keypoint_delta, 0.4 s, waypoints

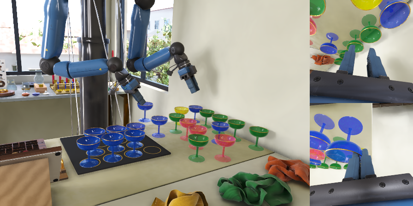R -52 286 1175, 57 80 17, -51 19 84, 7. L 213 221 1221, 45 87 -18, 52 -9 85, 28. Base. Camera 1070, 1 24 97, 100 -4 0

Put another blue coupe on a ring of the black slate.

R440495469493500438516498432 L509536516490503541506508534 B500500500
